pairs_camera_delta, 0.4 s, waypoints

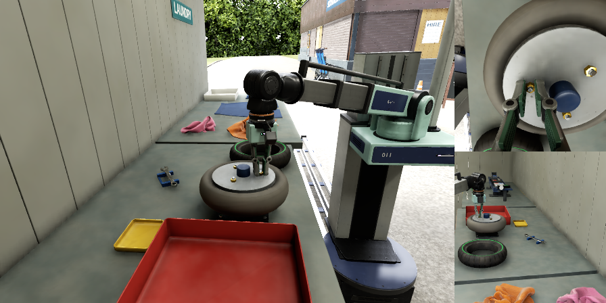R 92 49 714, 3 93 36, -99 8 -12, 12. Base. Camera 429, -3 -93 -36

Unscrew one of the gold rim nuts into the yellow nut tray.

position x=+1 y=+1 z=+0 rotation rx=-1.9 ry=-54.3 rz=-20.8 grip=-12 | base forward=+0 left=+0 turn_left=+0.0
